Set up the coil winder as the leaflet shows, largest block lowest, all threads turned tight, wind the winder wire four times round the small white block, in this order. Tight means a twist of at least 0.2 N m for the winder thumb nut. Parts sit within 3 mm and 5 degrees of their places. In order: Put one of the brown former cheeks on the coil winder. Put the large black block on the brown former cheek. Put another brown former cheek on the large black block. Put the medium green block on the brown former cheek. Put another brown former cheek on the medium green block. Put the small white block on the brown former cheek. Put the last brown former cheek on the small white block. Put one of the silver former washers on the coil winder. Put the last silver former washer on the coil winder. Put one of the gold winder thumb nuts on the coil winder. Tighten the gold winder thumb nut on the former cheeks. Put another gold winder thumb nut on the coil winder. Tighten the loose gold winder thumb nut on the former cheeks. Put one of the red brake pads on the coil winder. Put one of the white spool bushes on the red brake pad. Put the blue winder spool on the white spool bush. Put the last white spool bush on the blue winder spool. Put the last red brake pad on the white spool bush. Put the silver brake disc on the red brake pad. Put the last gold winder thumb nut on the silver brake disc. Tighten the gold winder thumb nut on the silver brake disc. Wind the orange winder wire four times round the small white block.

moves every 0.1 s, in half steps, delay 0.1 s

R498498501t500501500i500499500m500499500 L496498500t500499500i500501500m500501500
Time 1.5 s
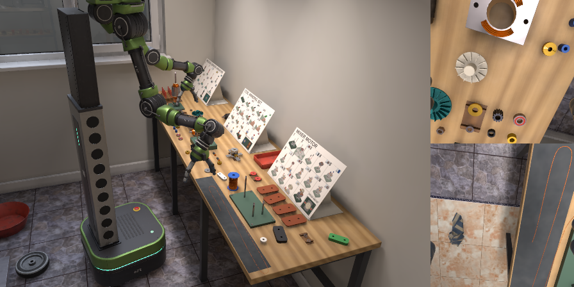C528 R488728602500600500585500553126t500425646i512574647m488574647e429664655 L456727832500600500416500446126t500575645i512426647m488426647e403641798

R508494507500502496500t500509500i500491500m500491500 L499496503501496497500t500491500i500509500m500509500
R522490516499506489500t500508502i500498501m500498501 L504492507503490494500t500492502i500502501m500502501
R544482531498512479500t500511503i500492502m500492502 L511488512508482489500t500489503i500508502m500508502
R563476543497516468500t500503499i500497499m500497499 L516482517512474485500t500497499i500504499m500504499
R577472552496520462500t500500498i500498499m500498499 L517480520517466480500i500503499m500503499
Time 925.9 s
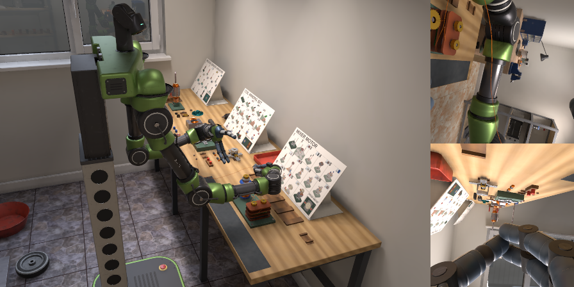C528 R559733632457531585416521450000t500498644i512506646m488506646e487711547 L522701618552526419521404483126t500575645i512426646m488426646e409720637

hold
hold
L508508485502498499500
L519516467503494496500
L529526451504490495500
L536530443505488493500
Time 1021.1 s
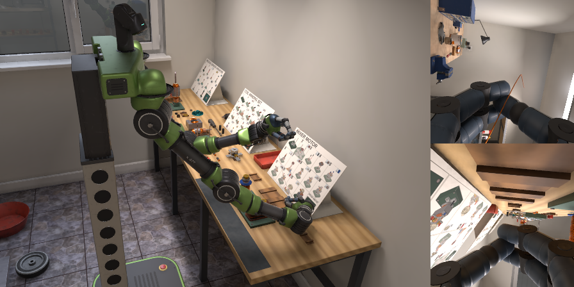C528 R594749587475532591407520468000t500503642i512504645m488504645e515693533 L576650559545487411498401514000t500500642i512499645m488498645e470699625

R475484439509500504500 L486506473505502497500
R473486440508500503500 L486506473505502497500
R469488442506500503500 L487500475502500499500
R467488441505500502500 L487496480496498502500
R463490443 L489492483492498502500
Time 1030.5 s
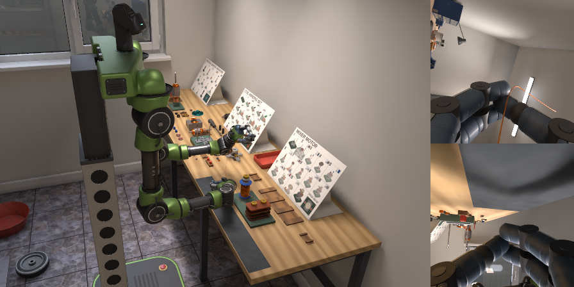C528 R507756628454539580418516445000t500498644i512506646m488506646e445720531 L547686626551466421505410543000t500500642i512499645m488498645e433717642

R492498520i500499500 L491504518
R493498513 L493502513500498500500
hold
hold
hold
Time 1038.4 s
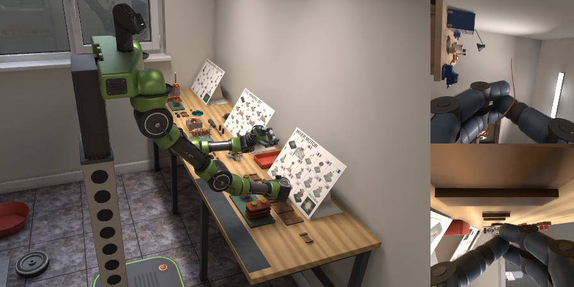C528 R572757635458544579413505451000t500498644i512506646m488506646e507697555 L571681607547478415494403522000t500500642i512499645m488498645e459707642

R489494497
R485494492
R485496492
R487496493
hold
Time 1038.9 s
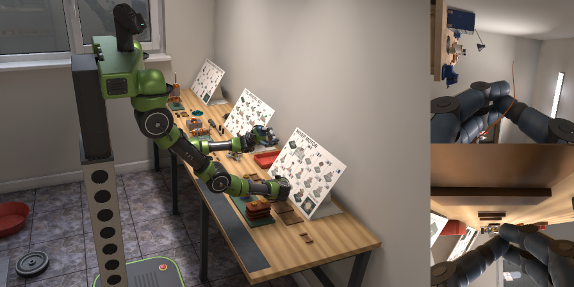C528 R571757635456544578414505449000t500498644i512506646m488506646e505699554 L571681607547478415494403522000t500500642i512499645m488498645e459707642

R495496498
hold
hold
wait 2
R496496500
hold
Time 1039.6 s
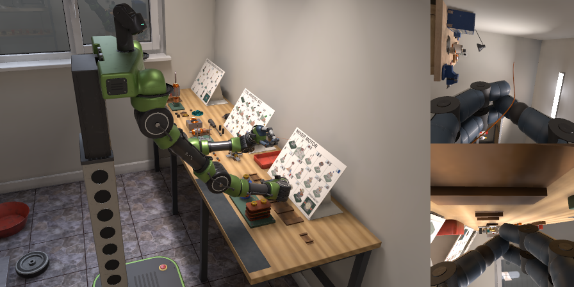C528 R571757634455544578414504449000t500498644i512506646m488506646e505699554 L571681607547478415494403522000t500500642i512499645m488498645e459707642

hold
R497496499
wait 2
L497502499508498498500
L497506499519496497500
L495510498529492496500
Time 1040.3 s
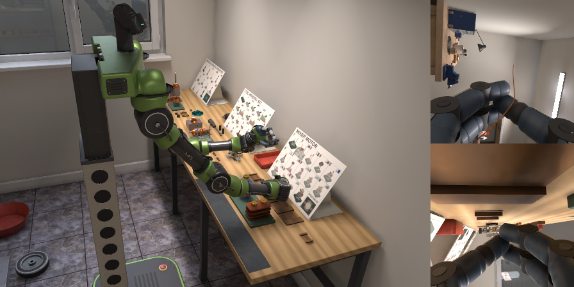C528 R570757634455544578414504448000t500498644i512506646m488506646e505699554 L571681606548480415494402520000t500500642i512499645m488498645e459707642

L495514498538490496500
L495516498543488496500
L494518501545488495500
L494518501546488494500
L495516503546488494500
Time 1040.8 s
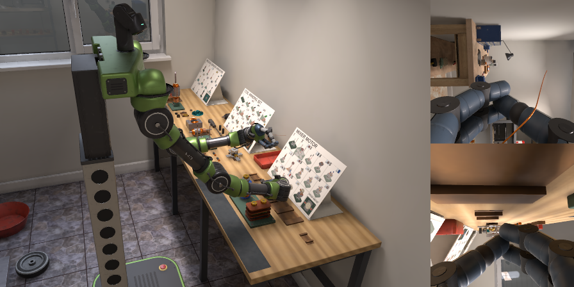C528 R570757634455544578414504448000t500498644i512506646m488506646e505699554 L570685606554501416490401493000t500500642i512499645m488498645e456709643

L495516503546488494500
L495516503545486495500
L495516503545488495500
L494516505545488495500
L495514507546488494500
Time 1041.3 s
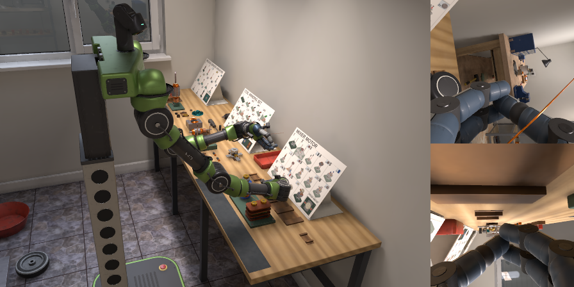C528 R570757634455544578414504448000t500498644i512506646m488506646e505699554 L570689607561524425488409461000t500500642i512499645m488498645e454710644

L495514507546488494500
L495512507546488494500
L495512507546488494500
L493512508546488494500
L494510510545488495500
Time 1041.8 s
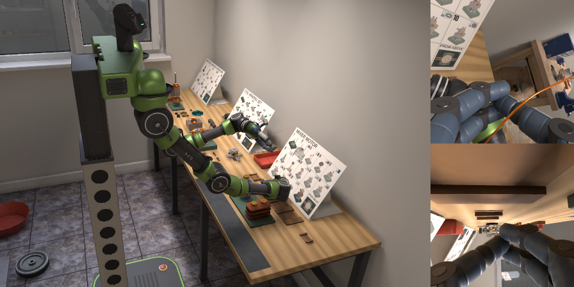C528 R570757634455544578414504448000t500498644i512506646m488506646e505699554 L569693609569543442489427433000t500500642i512499645m488498645e452711643

L494508510538488496500
L496506509532490497500
L496504505521494498500
hold
hold
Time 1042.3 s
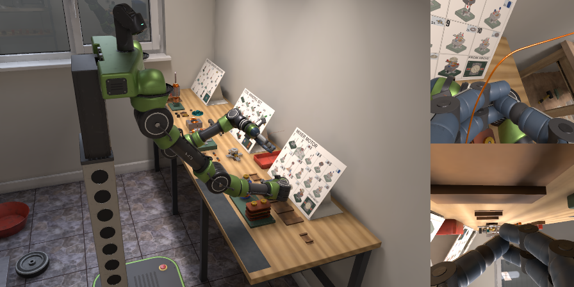C528 R570757634455544578414504448000t500498644i512506646m488506646e505699554 L569695611574553458492445417000t500500642i512499645m488499645e451711641

L498498501
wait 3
L502498504504494495500
L506498511511490492500
L511498517519482488500
L514496522524478485500
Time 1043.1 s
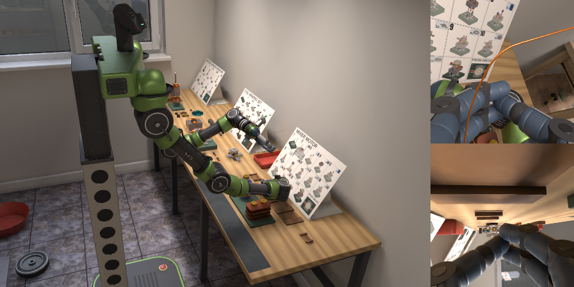C528 R570757634455544578414504448000t500498644i512506646m488506646e505699554 L570695612575553461493447415000t500500642i512499645m488499645e450712641

L516496526527476483500
L517494527529474482500
L517494527531474481500
L515494528529474482500
L511492526526476484500
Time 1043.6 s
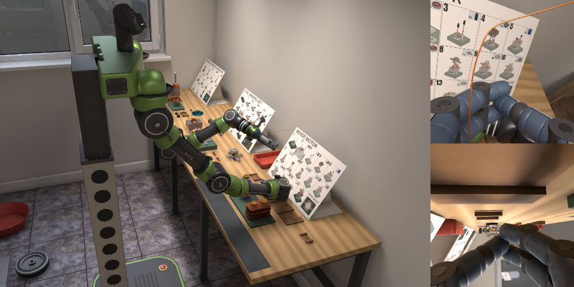C528 R570757634455544578414504448000t500498644i512506646m488506646e505699554 L574695617586549484503464407000t500500642i512499645m488499645e448713639

L508494520520480487500
L505494513513488491500
L501496506508494494500
Lt500491495i500510495m500510495
Lt500497498i500505498m500505498
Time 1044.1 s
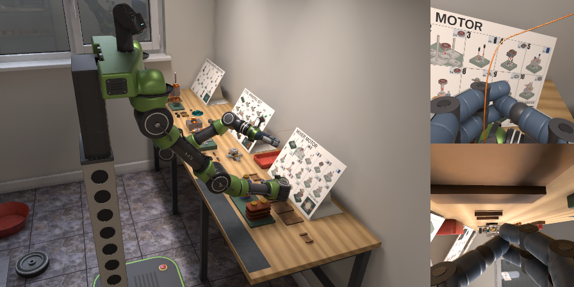C528 R570757634455544578414504448000t500498644i512506646m488506646e505699554 L576694621590543500512476404000t500500642i512499645m488499645e446713638

Lt500503501i500500501m500500501
Lt500504502i500499501m500499501
Li500499500m500499500
Lt500502501
hold
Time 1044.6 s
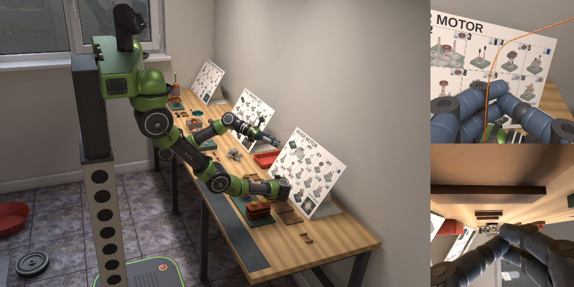C528 R570757634455544578414504448000t500498644i512506646m488506646e505699554 L576693621591542501512477403000t500504643i512497646m488497647e446714638

hold
hold
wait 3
R496494500 L496498505493502499500
R494490501502500499500 L492496506483506498500
R492484502 L490496512470510495500
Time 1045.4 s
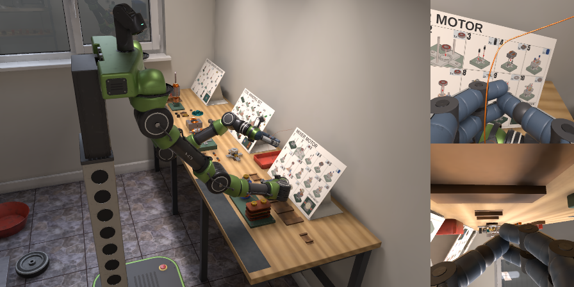C528 R570756634455544578414504449000t500498644i512506646m488506646e505699554 L576693622591542500511475404000t500504643i512496646m488496646e446714638

R489482501 L487494514462514493500
R489480501501498497500 L484492517458516493500
R489478501 L484492517455516492500
R490478503503498496500 L485490519455516492500
R489478501 L485490519455516492500
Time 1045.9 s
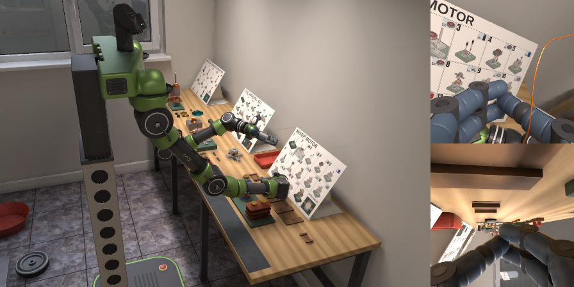C528 R569753635456544578415506448000t500498644i512506646m488506646e502701553 L573692624591536480501450413000t500504643i512496646m488496646e443714641

R489478501504498498500 L483488520455516492500
R491478500 L482488518455516492500t500498499i500503499m500503499
R491478500502498499500 L481486519455516492500t500490494i500510495m500510495
R491480500502498499500 L482486521455516492500t500483489i500516491m500516491
R488478499502498499500 L482486521455516492500t500483490
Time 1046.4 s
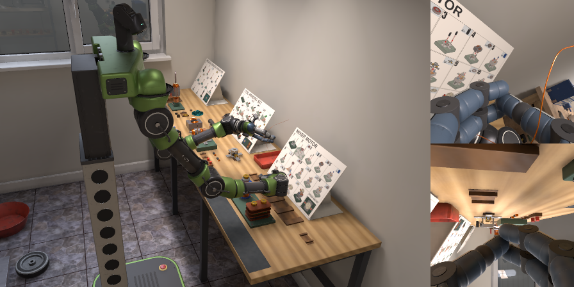C528 R567749635455543578415508447000t500498644i512506646m488506646e499703552 L570690627589522461489426434000t500502642i512498646m488498646e441715643

R488478499504498498500 L483486523456516494500
R488478499 L480486522457518495500t500486493i500514493
R490478498505498497500 L478486523457520500500t500485493m500514493
R489478497506500499500 L476488524459522503500
R488478495508500498500 L476490524459524508500
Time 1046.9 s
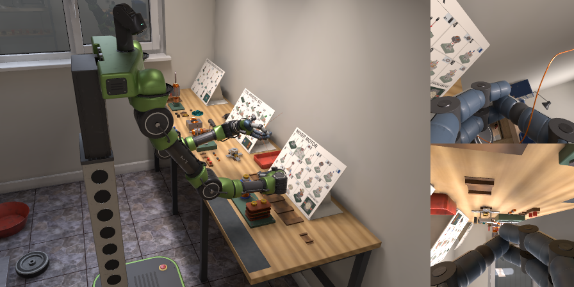C528 R566745635455542579416510447000t500498644i512506646m488506646e497705552 L567687632584505446480410461000t500500641i512499645m488499645e441715645

R486478496508500498500 L476490524460524510500i500515492
R486478496508500498500 L475490522460526510500t500486491m500515492
R486478494508500498500 L475490525463526511500
R487476493508502498500 L475488525463526511500
R487476493508502498500 L475488525461526512500
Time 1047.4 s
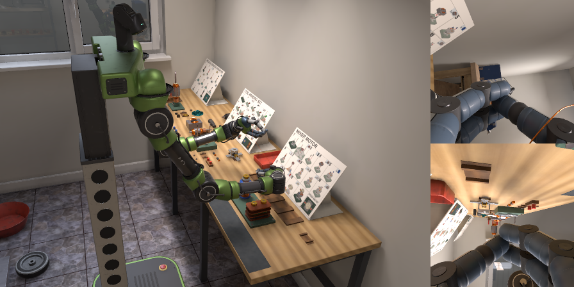C528 R563741634456538581416514447000t500498644i512506646m488506646e493707550 L562685636573494432483402491000t500499642i512499645m488499645e442714648

R487478493508500498500 L475488525461524512500
R486478494508500498500 L474488527460524510500
R486478491510500497500 L474488527460526510500
R485478492510500497500 L474486527460526510500
R486480491508500498500 L474488527463524511500
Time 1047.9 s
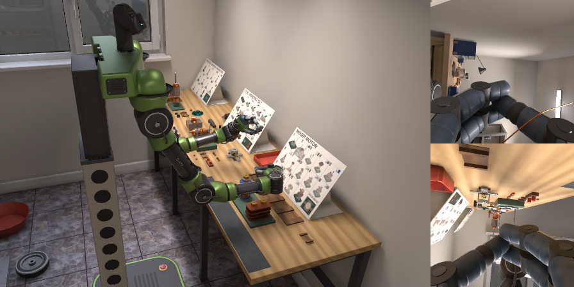C528 R561736633457534583416518449000t500498644i512506646m488506646e490709548 L557682642561479424492402520000t500499642i512499645m488499645e443714649

R487480493508500498500 L477488525466522509500
R490482494 L480490522472518508500
R491488496504500500500 L487492514480512506500
L492496506490506503500
hold
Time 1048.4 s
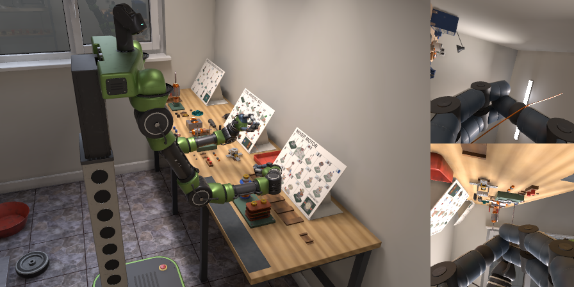C528 R559733632457531585416521450000t500498644i512506646m488506646e487711547 L553680646552466422501409540000t500499642i512499645m488499645e443714650

hold
L499498498
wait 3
R491492491502500499500 L496496497
R484486483503500496500 L497494495
R473478471505500493500 L496492493499498498500
R467472463506500490500 L495492491
